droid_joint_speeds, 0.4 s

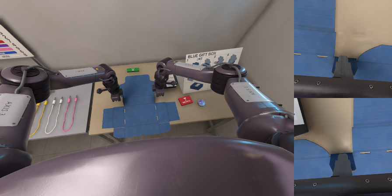R joints 66 22 -95 61 -65 -11 37, 535 -140 66, 1 3 -100, -100 1 -1, 0. L joints 78 19 -119 65 -54 4 51, 534 140 67, 0 -3 -100, 100 1 0, 0. Torso joints 930. Base. Camera 124 -9 774, 49 -6 -87, -13 -99 0

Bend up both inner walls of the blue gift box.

[-0.07, 0.62, -0.09, 0.73, 0.05, -0.27, 0.42, 1.00, 0.06, 0.55, -0.14, 0.64, 0.05, -0.35, 0.32, 1.00, -0.005, 0.000, 0.000, 0.000]
